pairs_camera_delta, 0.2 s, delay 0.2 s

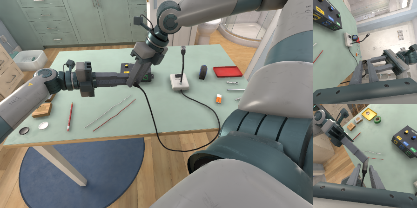R -86 -85 609, -48 61 63, 56 -34 76, 34. L -120 -97 618, 95 -8 31, 18 -66 -73, 18. Camera 1398, 0 -67 -74

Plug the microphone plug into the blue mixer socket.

R: position x=+0 y=+1 z=+0 rotation rx=+14.9 ry=+10.3 rz=-5.4 | L: position x=+2 y=-3 z=-2 rotation rx=-14.3 ry=-10.8 rz=+6.1 grip=-18
